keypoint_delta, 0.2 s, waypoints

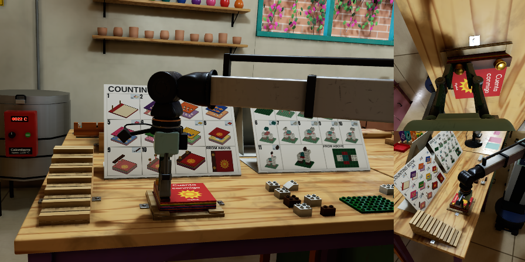R -60 280 829, 0 100 0, -15 0 99, 27. Camera 1202, 1 17 98, 100 -5 0

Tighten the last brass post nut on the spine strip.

R500500500524500512476500489
